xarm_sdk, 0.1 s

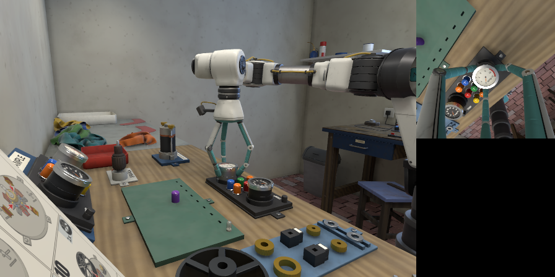R 489 -244 894, 0 0 -100, -93 -36 0, 47, tips 0 -30 199, 26 15 200, -26 15 199. Camera 746 387 1126, -30 -93 -20, -95 30 1
arm.set_servo_cartesian([488.8, -244.3, 893.7, 179.8, -0.1, -69.0])
arm.set_gripper_position(230)
arm.move_thumb(0.0, -30.0, 198.8)
arm.move_index(26.0, 15.2, 199.5)
arm.move_middle(-26.1, 15.3, 199.1)

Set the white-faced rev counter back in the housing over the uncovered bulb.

arm.set_servo_cartesian([488.7, -244.5, 892.7, 179.7, -0.1, -69.0])
arm.move_thumb(0.0, -31.1, 198.8)
arm.move_index(27.0, 15.8, 199.5)
arm.move_middle(-27.3, 15.9, 199.2)
